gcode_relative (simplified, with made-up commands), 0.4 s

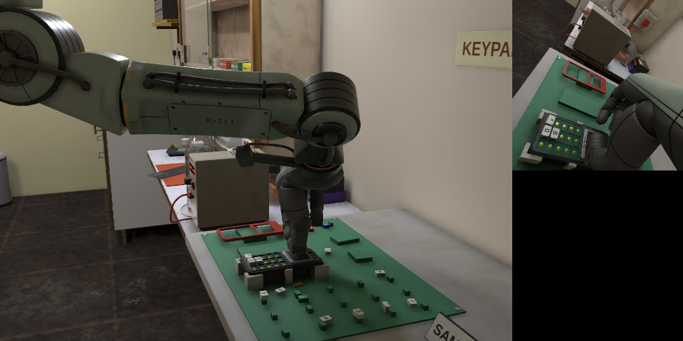R 506 101 35, -1 2 -100, 3 100 2, 6, tips 22 38 129, 24 75 131, 7 52 89, -13 49 79. Base. Camera 397 -592 342, 7 96 -26, 100 -8 -1

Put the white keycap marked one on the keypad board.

G91 G1 X57.1 Y32.1 Z-2.9 A0.1 B-0.1 C-10.2 S6.0
